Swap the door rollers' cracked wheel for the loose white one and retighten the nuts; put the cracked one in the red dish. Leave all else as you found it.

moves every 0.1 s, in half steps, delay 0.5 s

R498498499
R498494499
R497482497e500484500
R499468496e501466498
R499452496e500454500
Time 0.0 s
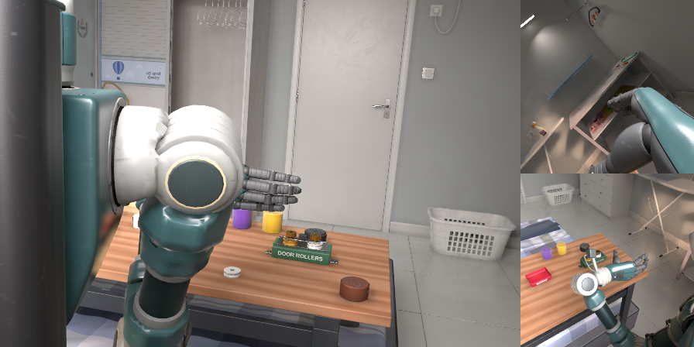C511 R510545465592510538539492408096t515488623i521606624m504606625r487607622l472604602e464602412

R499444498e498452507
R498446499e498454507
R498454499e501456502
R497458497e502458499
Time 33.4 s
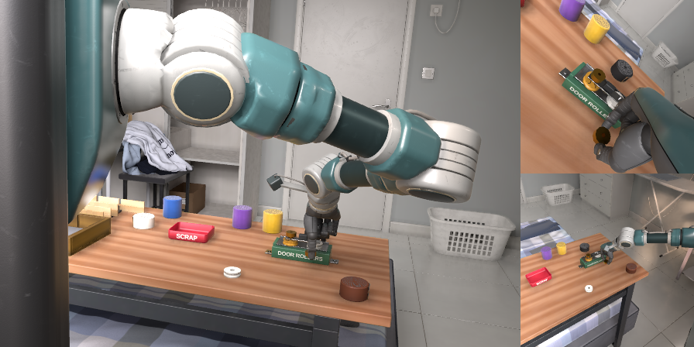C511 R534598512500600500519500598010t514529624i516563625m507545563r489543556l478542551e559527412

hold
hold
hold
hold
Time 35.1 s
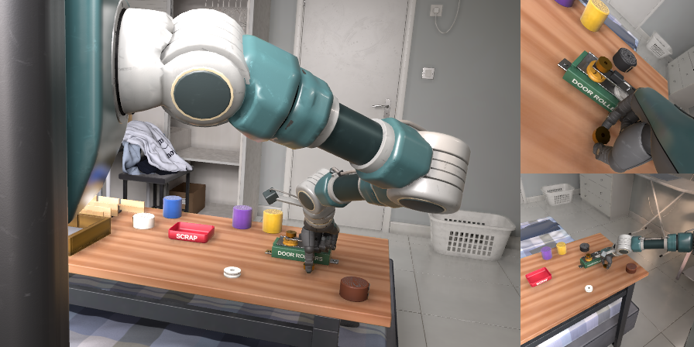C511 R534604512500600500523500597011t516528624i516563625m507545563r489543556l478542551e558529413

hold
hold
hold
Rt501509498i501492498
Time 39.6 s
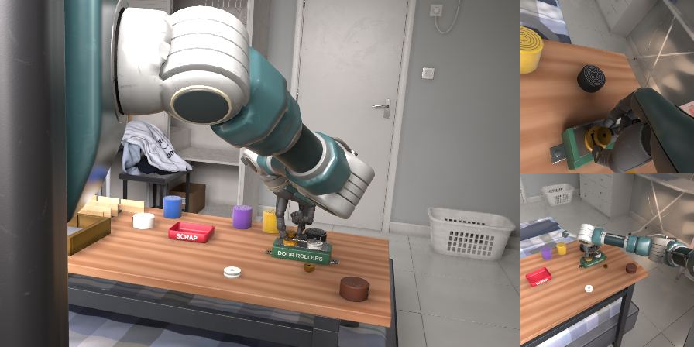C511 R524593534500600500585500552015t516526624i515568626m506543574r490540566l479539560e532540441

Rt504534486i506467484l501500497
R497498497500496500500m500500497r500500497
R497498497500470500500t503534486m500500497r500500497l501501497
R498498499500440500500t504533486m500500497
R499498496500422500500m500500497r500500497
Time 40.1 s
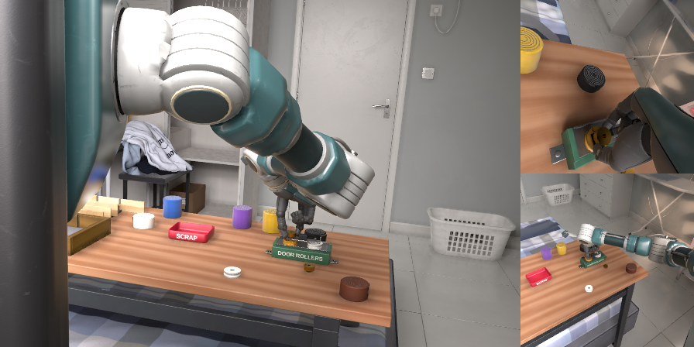C511 R524593534500600500585500552010t515529624i515563625m506544572r490540564l479539558e532540441

R499498496500418500500m500500497r500501497l500500498
R497498497500418500500
R497500497502420499500i506467484m500500497r500501497l500500498e535474476
R499500496502420501500
R499498496501424502500
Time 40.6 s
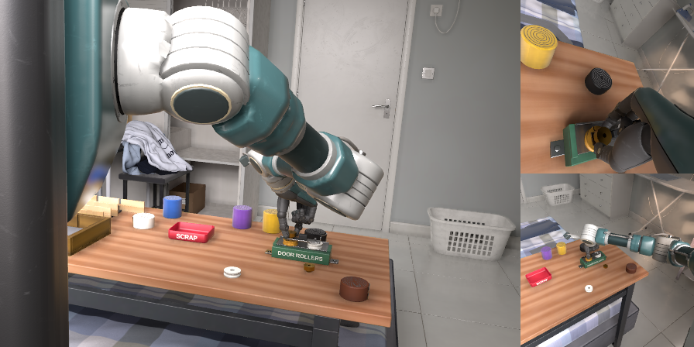C511 R524593534500600500567500574009t515529624i516563626m506544569r490540561l479540555e539538436

R499498498500448500500m500501498r500501499l500501499
R499498498500478500500
hold
Rr500501499l500501499
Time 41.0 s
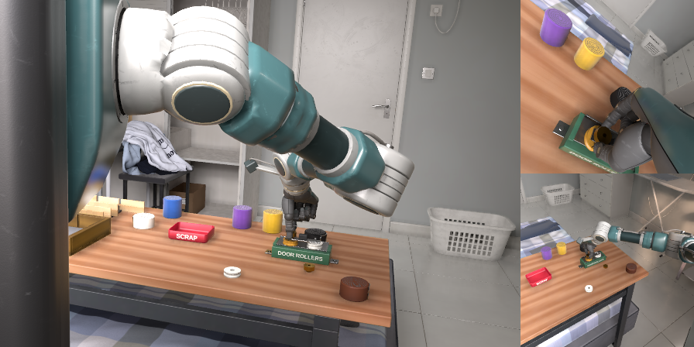C511 R524593534501600500515500599009t516530624i515563626m506544565r490541558l479540553e547533430

R499498496500500500500t502528489i505472487
Rt501512496i502487496
Rt500499500i499500500r500499501l500499501
Ri498501500
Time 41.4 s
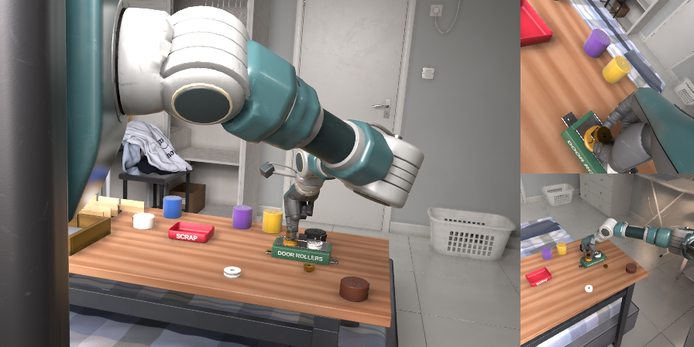C511 R524593534500600500484500599009t516530624i515563626m506545563r490542557l478541552e547532430

Rt500498500i499501500
Rt500498500i500501500
Rt500496500i500503499m500500501
Rt499495500i500506499m500500502r500499504l500500502
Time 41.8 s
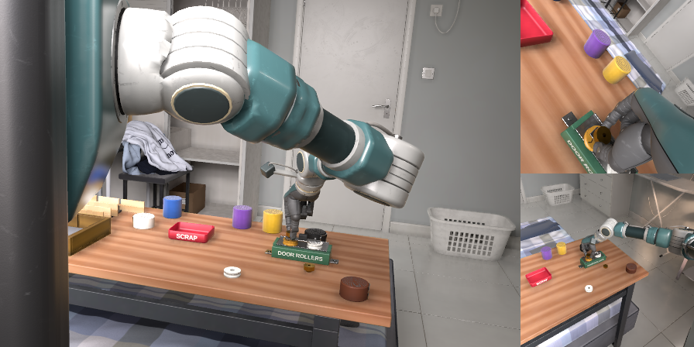C511 R524593534500600500484500599010t516529624i516564626m506545563r490542556l478542551e547532430

R498498499t499497500m500499507l501500503
Ri500503500m500500506r499501505l501499503
R496498499500502500500m500500506r500500505l501497504
R497498497500528500500i500499500m500500505l501498503e491520498
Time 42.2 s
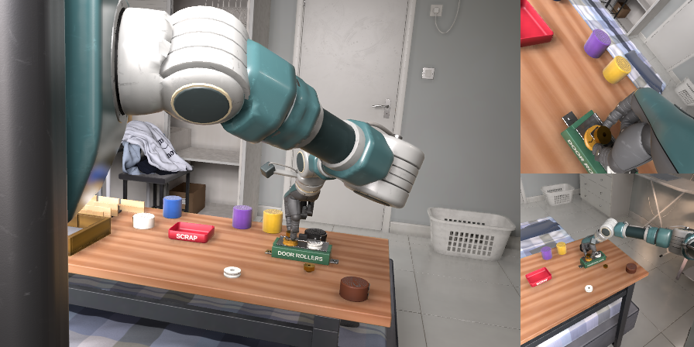C511 R524593534500600500484500599015t516526624i515567626m506545563r490541557l478541552e547532430

R497498497500560500500m500499504r500499503l501499503e476550494
R502498493502568499500r500500502e470558495
R514496490502542499500m500500502
R518494483l500501501
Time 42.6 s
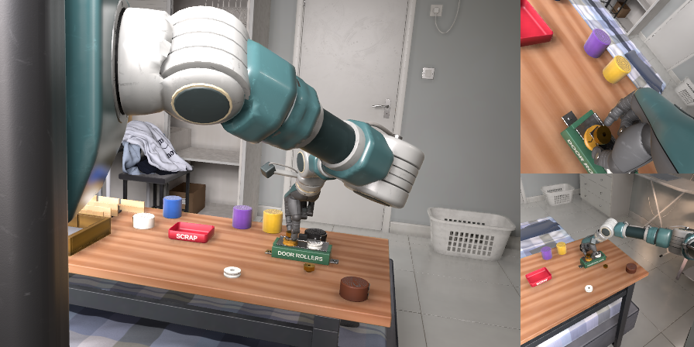C511 R524593534500600500485500599020t515523624i515572625m506544570r490541562l478540556e547532430

R511494470499502498500
R492498471
R482498488
R474500503
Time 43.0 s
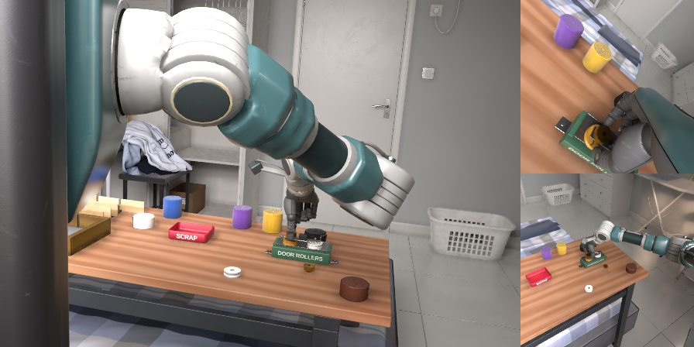C511 R525593533500600500522500598019t515523624i515571625m506543574r490540566l479538559e544540428

R467500507i501496500
R461500502i502493500
R461500494i503490499
R472500505i502487499
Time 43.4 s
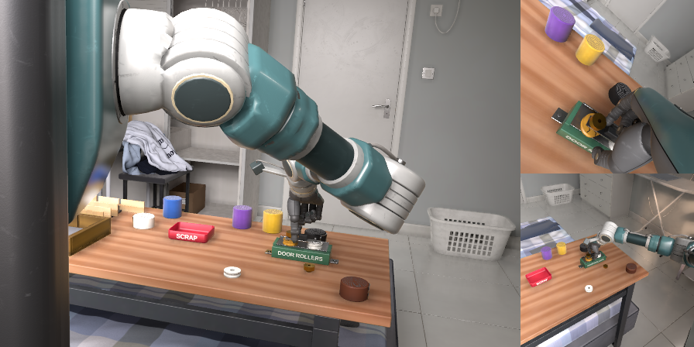C511 R526592529501600500524500597021t515523624i514574625m506544575r490540566l479539559e546540425

R498500546i501488498
R516498568i500497499
R521500540i499503500
R522498498
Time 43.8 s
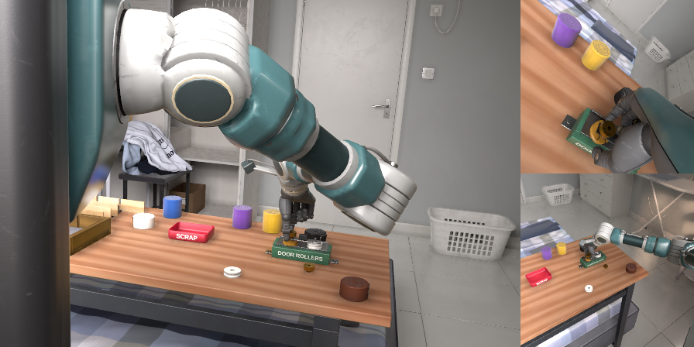C511 R519592531500600500523500597022t515523624i515576626m506544575r490540566l479539559e544541428

R528496482
R533498485t496501500
R535498493t492503500
R528498487t490507499i500501500
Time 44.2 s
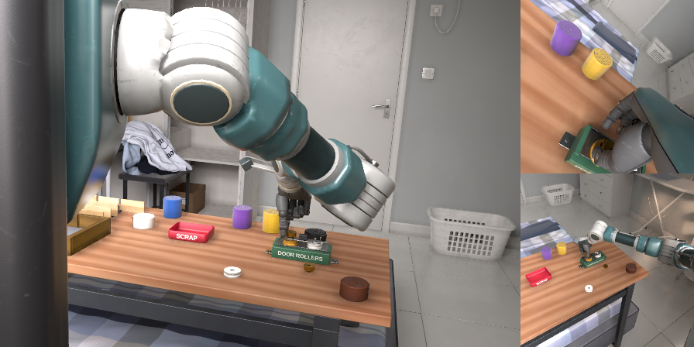C511 R520593540500600499523501597018t516522624i516567624m506544575r490540566l479539559e537542435

R503498456t493512499
R482498439t498506499
R475496461t502501500
R474496494t503498500
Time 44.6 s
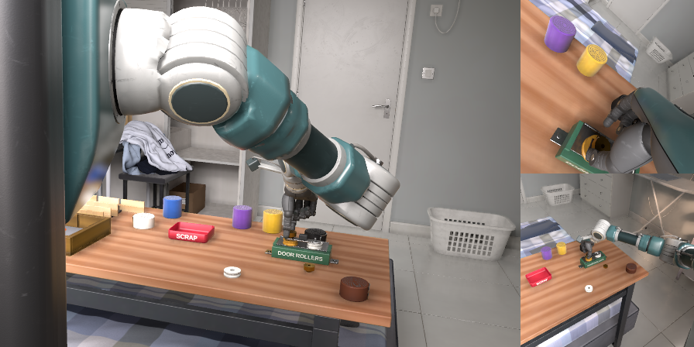C511 R526592537500600500523500597027t518515625i515569625m506544575r490540566l479539559e540541432

R467500507
R461500502i501494500
R459498494i502490500
R474500505i502487499
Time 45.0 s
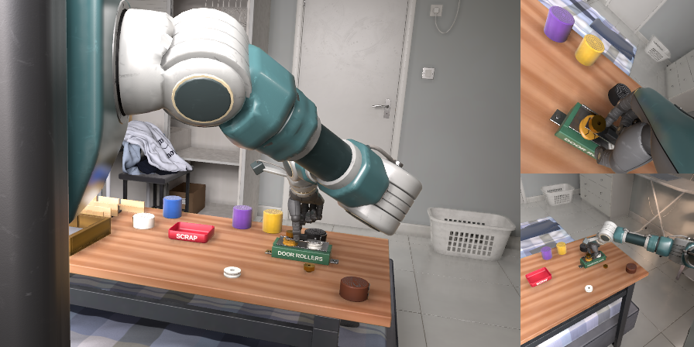C511 R526592529501600500524500597018t512525624i515574625m506544575r490540566l479539559e546541425

R498500546i501488499
R516500568i500497499
R521498540i499502500
R522498498i499504500
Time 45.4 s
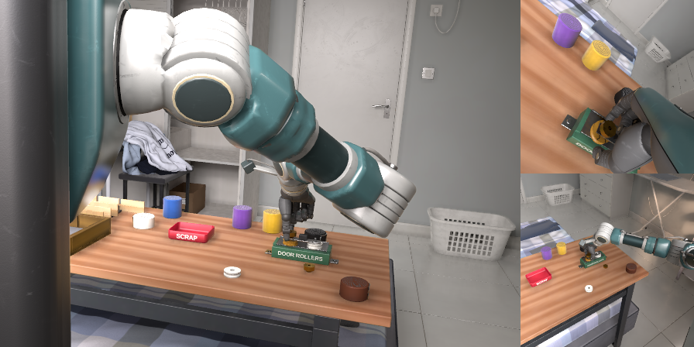C511 R519592531500600500523500597022t515523624i515577626m506544575r490540566l479539559e543542427

R528496482
R533498485
R536498495t493503499
R528498487t491507499
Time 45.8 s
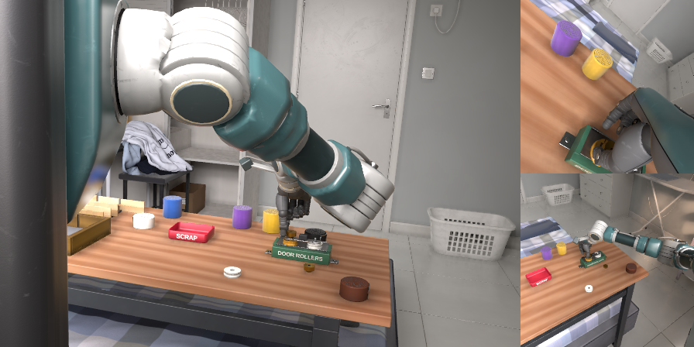C511 R520593540500600499523501597018t516522624i516567625m506544575r490540566l479539559e537542435

R503498456t494511499e534492464
R482498439t499506499
R475496461t502501500
R474496494t503498500
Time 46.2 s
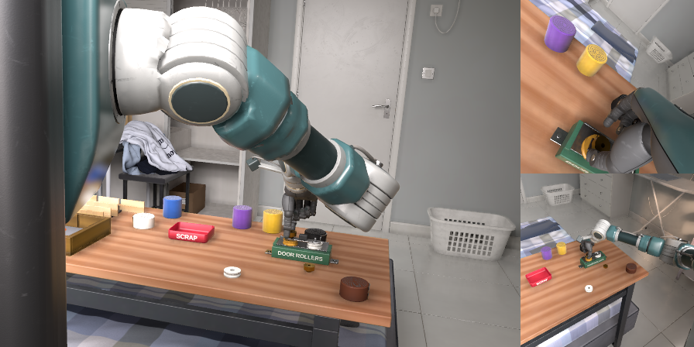C511 R526592537500600500523500597026t517515625i515570625m506544575r490540566l479539559e540541432

R467498509i501497500
R462498504i502495500
R459500494i502491499
R472500503i502488499
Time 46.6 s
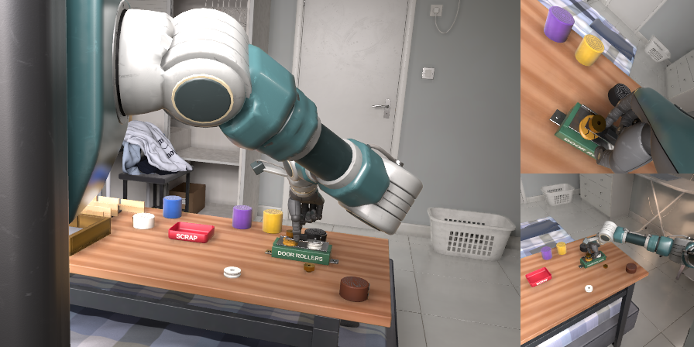C511 R526592529501600500523500597018t513525624i514573625m506544575r490540566l479539559e546540425

R498500546i501490499
R516498570i500497500
R521500540i499502500
R522498498i499503500
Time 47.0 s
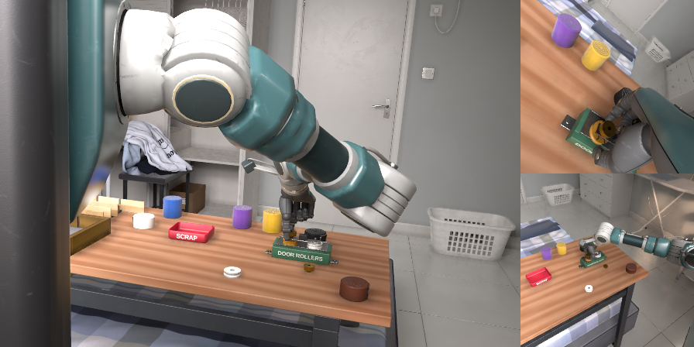C511 R519592531500600500523500597022t515523624i515576626m506544575r490540566l479539559e543542428

R528496482
R533496485t496502500
R534498495t493504500i500501500
R526498487t492509499
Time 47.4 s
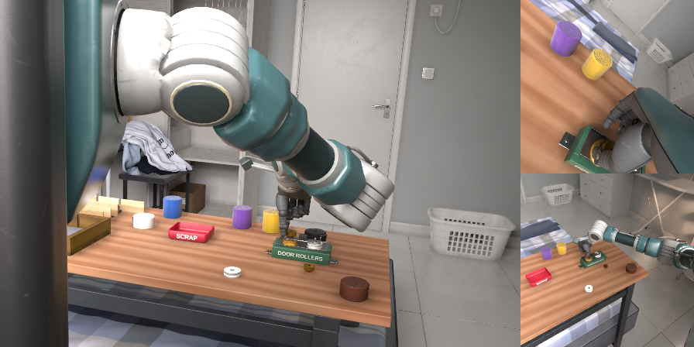C511 R520592540500600499523501597019t516522624i516568625m506544575r490540566l479539559e537542435

R503498456t495512499
R482498439
R475496461t502500500
R474496494
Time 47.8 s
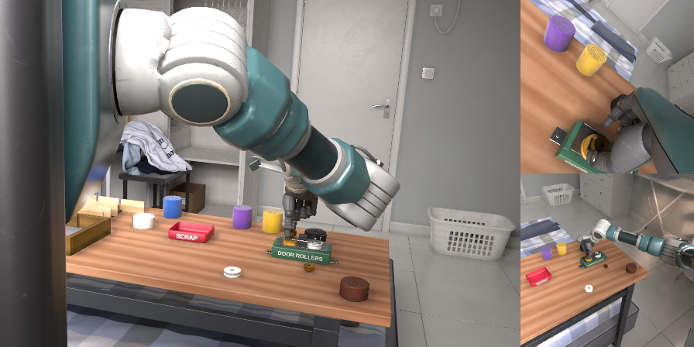C511 R526592537500600500523500597027t517515625i515570625m506544575r490540566l479539559e540541432

R467498507t502497500
R460498504i501494500
R459500494i502490499
R474500505i502487499e488500516
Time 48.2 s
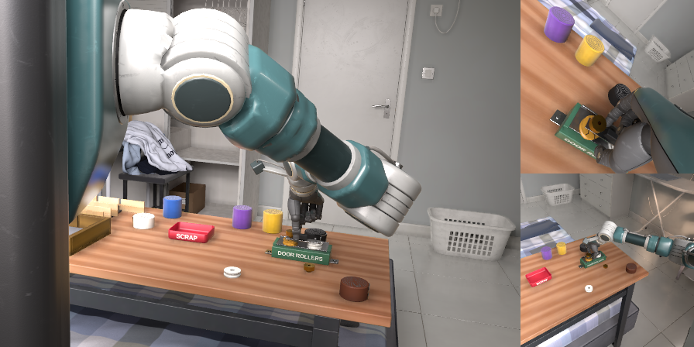C511 R526592529501600500523500597018t513526624i514574626m506544575r490540566l479539559e546541425

R500500546i501489498
R516498570i500497499
R521500540i499502500
R522498498i499504501
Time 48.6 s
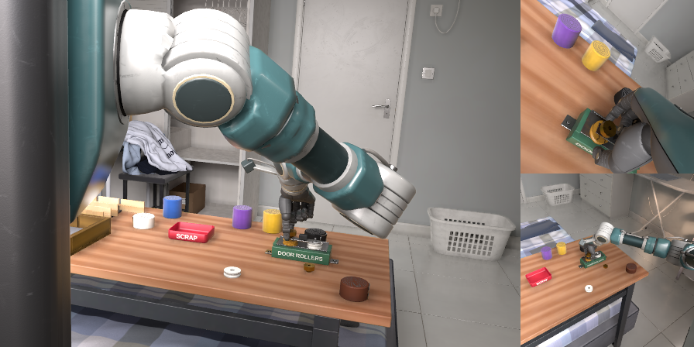C511 R519592531500600500523500597021t515523624i515576626m506544575r490540566l479539559e543543427

R528496482
R533496485t496502500
R534498495t493504500i500501500
R528498495t493509499
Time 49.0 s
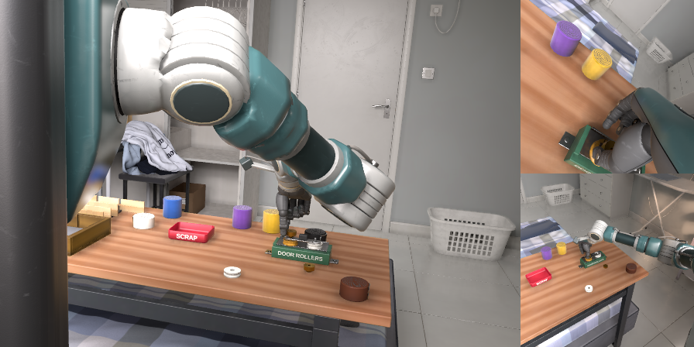C511 R520592540500600499523501597019t516522624i515567624m506544575r490540566l479539559e537542435

R505498480t497510499
R491496467t499506499
R491496473t501502500
Rt502498500
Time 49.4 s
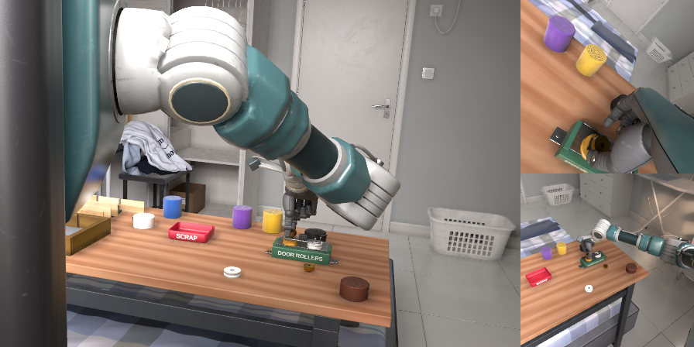C511 R526592537500600500523500597025t515517625i515570625m506544575r490540566l479539559e541541432

hold
hold
R499498498t501499500
hold
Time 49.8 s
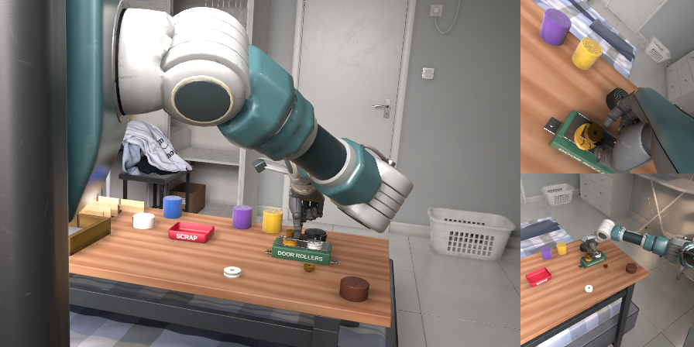C511 R527592533500600500523500597016t513526624i515570625m506544575r490540566l479539559e544541428

R496496485
R490496470
R486498477
R481498497
R471500508
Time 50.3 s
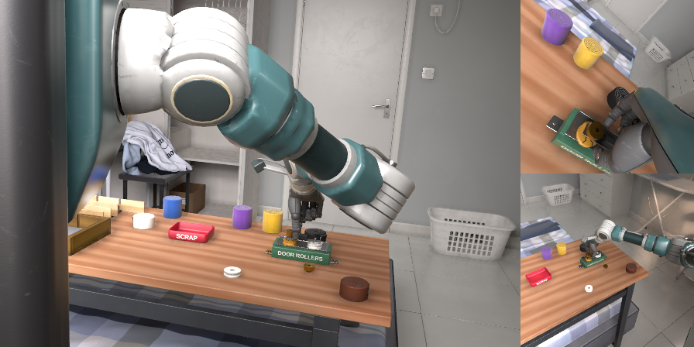C511 R527592533500600500523500597018t515524624i515570625m506544575r490540566l479539559e544541428

R464500505
R462500498i501494499
R467500492i501491499
R487500522i501491499
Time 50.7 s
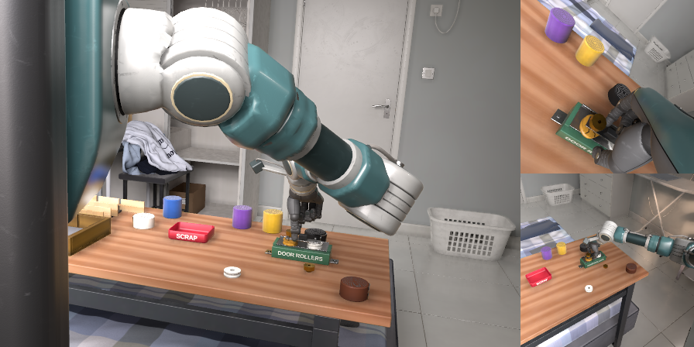C511 R526592530500600500523500597020t515524624i514573625m506544575r490540566l479539559e545541426

R508500564i501494500
R519498557i500500501
R518500514i499503500
R525498483i499503500
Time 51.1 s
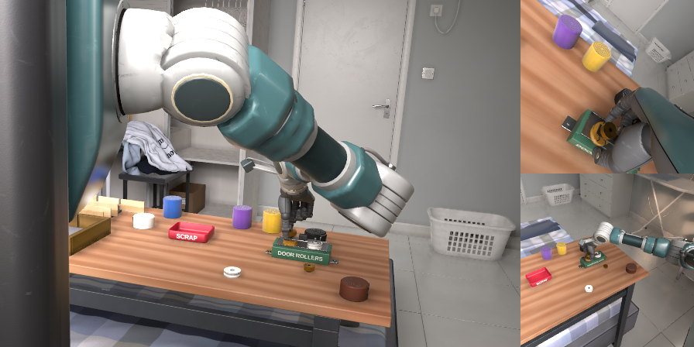C511 R519592531500600500523500597020t515524624i515574625m506544575r490540566l479539559e543542428

R532498481t497500500
R534498489500500500500t493498500
R535498493t489497500
R525500469t488496501e527488476
